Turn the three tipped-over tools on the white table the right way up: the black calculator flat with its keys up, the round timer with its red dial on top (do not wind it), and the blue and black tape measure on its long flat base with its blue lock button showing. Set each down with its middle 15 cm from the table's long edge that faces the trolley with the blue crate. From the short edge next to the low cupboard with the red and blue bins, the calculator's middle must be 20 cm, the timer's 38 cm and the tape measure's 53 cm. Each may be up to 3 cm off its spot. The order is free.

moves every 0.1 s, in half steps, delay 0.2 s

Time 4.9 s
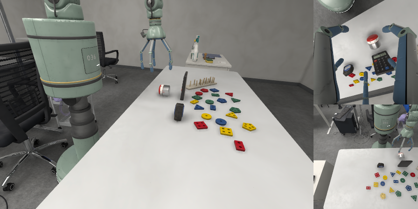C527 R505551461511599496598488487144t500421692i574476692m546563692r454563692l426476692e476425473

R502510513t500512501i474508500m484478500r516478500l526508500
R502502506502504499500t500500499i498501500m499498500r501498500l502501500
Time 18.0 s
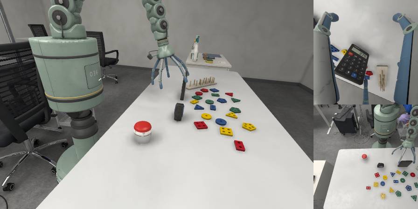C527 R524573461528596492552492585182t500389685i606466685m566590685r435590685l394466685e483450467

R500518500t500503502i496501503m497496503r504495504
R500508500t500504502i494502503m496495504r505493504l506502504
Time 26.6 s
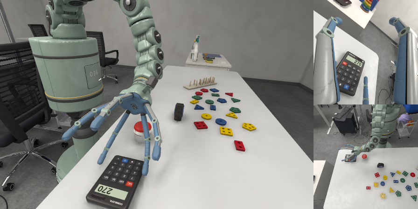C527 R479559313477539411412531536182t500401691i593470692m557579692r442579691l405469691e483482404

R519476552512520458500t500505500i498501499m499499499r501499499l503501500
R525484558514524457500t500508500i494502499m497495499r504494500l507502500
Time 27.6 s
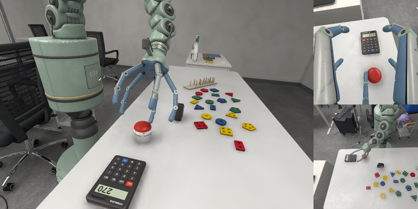C527 R495557349482572433477563574144t500422692i575476692m546563692r454563692l424475692e486456420

R551518586516536467500t500506500i490503500r502497500l504501500
R555518588517536469500t500506500i489504500m496494500r504494500l507502500
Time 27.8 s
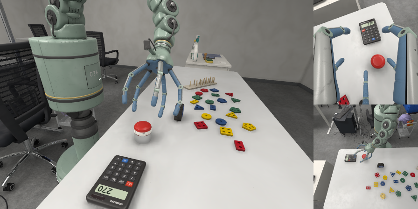C527 R500559359484577439494561579139t500426692i573476692m545562692r455562692l427476692e488455423

R555518591516538470500t500506500i495501500m494492500r506492500l510503500
R556518590517538472500t500506500i495502500m493491500r507491500l511504500
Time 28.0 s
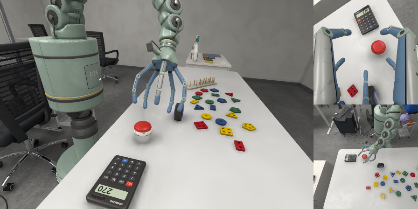C527 R506561369486583445512556582131t500430692i566479692m543559692r457559692l430477692e489454426

R560518588518540473500t500505500i495502500m494492500r506492500l510503500
R559518586519540475500t500506500i493502500r503496500
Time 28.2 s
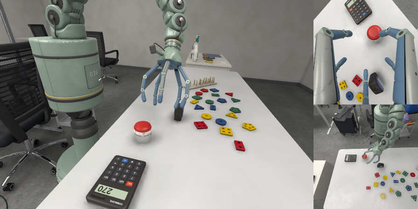C527 R512563379487587452529549582119t500434692i563479691m538553692r462553692l438480692e491454429

R560518585517540476500t500506500i490503500m497496500r503496500l505502500
R557516580517540476500t500507500i493502500m497496500r503496500l505502500
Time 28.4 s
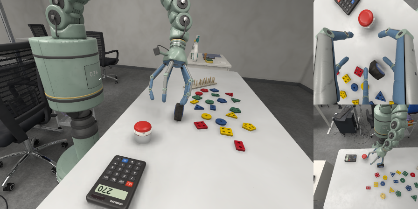C527 R519565389489591460546541579110t500437692i559481691m536549692r464549692l443481691e494455432

R548516567518538480500t500507500m497496500
R539512551516534484500t500507500i496501500m497496500r503496500l505502500
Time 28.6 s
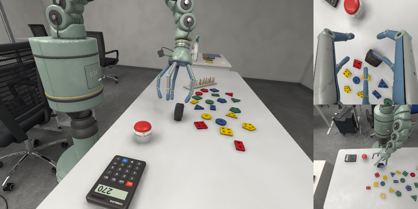C527 R525567398491594467560531573104t500442692i553483691m534547692r466547692l446482691e496457434

R526512535512526489500i496501500m497496500r503496500l504501500
R518508519509518492500i495502500m497496500r503496500l505502500
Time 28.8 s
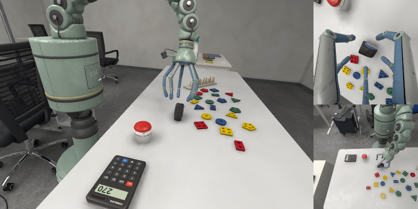C527 R529569404492596474571524566097t500446692i552483691m532544692r467545692l448483691e497458435

R508506509t500508499i488504499m492490499r507490499l512504499
Rt500501500i499500500m500499500r500499500l501500500
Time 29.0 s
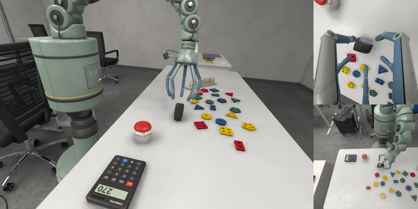C527 R531570407494597477576519562091t500448692i549484692m530542692r469542692l451484692e498459435

R498500501502500499500i503499500l497499500
Rt500496500
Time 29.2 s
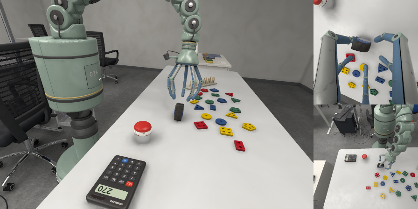C527 R532570407494597478577519561080t500453691i543486691m527537691r473537691l457486691e498460435

R499502498
R500518500
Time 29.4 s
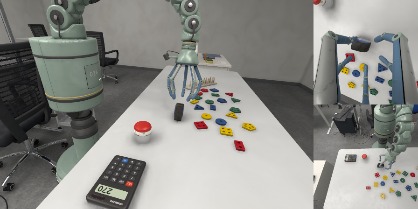C527 R532570407494598479577518561088t500450692i548484691m530541692r470541692l452484691e498459434

R498534501500498500500
R498548501
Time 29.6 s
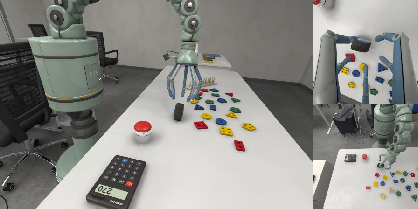C527 R532571407494598479577518561089t500449691i548484691m530541692r470541692l451484691e498460434

R497552499t500502500i498501500m499498500r501498500l502501500
R499546498t500505500i495502500m497496500r503496500l505502500
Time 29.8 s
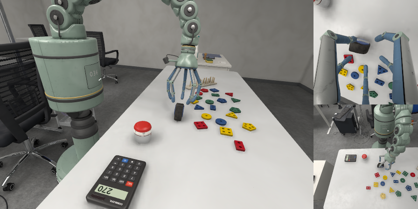C527 R531576407494598479577518562089t500449691i548484691m530541692r470541692l451484691e499464434

R500536500t500507500i493502500m496494500r504494500l507502500e503534508
R500522500t500510500i490503500l510503500e500522507
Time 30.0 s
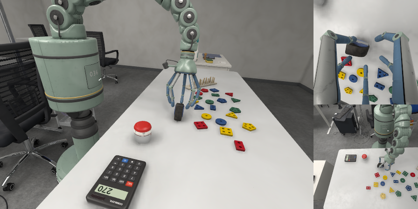C527 R531581407494598479577518562085t500451691i547485691m529540692r471540692l453485691e500468434

R501510502t500505499i493502499m496494499r504494499l507502499
R502502499t500501500i499500500m499499500r501498500l501500500
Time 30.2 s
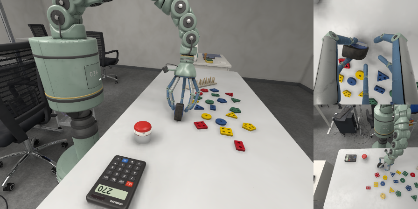C527 R531584407494598479577518562076t500457691i541487691m526536692r474536692l458487691e500471435

Rt500504500i497501500m497495500r503495500l503501500
Rt500510501i492503501m494492501r506492501l508503501
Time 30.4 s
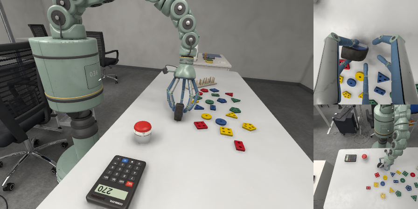C527 R531585407494598479577518562070t500459691i538488691m524533691r476533691l462488691e500471435

R502500499t500511500i489504500m493490500r507490500l511504500
Rt500503499i494502499m496495498r504495498l506502499
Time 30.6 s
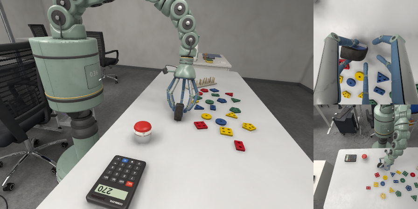C527 R531585407494598479577518562062t500463691i536488691m522530692r478530692l464488691e500471435

Rt500509496i487504495m492489495r508489495l515505495
R500496500t500517493i479507491m487482491r513482491l526508490
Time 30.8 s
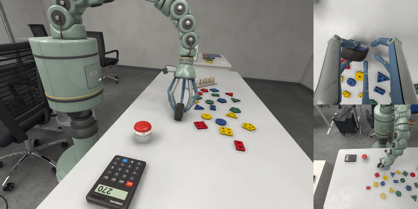C527 R531585407494598479577518562051t500466692i529491691m518525691r482524691l467489692e500471435

R500488500t500519494i480507493m488483493r513483493l526508491
R500476500i488504496r507490496
